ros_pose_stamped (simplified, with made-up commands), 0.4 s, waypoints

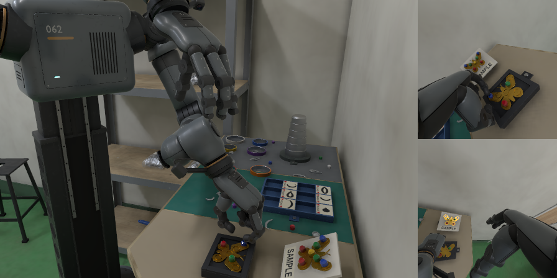R 587 17 333, 0 0 -100, 100 0 0, 96, tips 17 -13 122, 29 106 123, 6 107 125, -18 107 121. L 586 119 33, 0 0 -100, -93 -36 0, 11, tips 17 -28 107, 26 -67 112, 6 -44 75, -13 -40 67. Base. Camera 972 -285 440, -73 60 -33, 63 77 1
right_pose: {position: {x: 0.5865, y: 0.0169, z: 0.3328}, orientation: {x: -0.707, y: -0.707, z: 0.000, w: 0.000}}
right_gripper: {position: 0.0960}
right_thumb: {thumb_x: 0.0169, thumb_y: -0.0127, thumb_z: 0.1219}
right_index: {index_x: 0.0291, index_y: 0.1060, index_z: 0.1235}
right_middle: {middle_x: 0.0056, middle_y: 0.1070, middle_z: 0.1246}
right_ring: {ring_x: -0.0180, ring_y: 0.1068, ring_z: 0.1211}
left_pose: {position: {x: 0.5860, y: 0.1186, z: 0.0333}, orientation: {x: 0.824, y: -0.566, z: 0.000, w: 0.000}}
left_gripper: {position: 0.0107}
left_thumb: {thumb_x: 0.0175, thumb_y: -0.0281, thumb_z: 0.1072}
left_index: {index_x: 0.0257, index_y: -0.0666, index_z: 0.1118}
left_middle: {middle_x: 0.0056, middle_y: -0.0440, middle_z: 0.0746}
left_ring: {ring_x: -0.0131, ring_y: -0.0400, ring_z: 0.0666}
base: {forward: 0.0000, left: 0.0000, turn_left: 0.000}

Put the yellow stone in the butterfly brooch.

right_pose: {position: {x: 0.5863, y: 0.0171, z: 0.3332}, orientation: {x: -0.707, y: -0.707, z: 0.000, w: 0.000}}
left_pose: {position: {x: 0.5862, y: 0.1186, z: 0.0391}, orientation: {x: 0.824, y: -0.566, z: -0.002, w: 0.001}}
left_gripper: {position: 0.0100}
left_thumb: {thumb_x: 0.0175, thumb_y: -0.0280, thumb_z: 0.1072}
left_index: {index_x: 0.0257, index_y: -0.0653, index_z: 0.1094}
left_middle: {middle_x: 0.0056, middle_y: -0.0440, middle_z: 0.0747}
left_ring: {ring_x: -0.0131, ring_y: -0.0400, ring_z: 0.0667}
base: {forward: 0.0001, left: 0.0000, turn_left: 0.001}
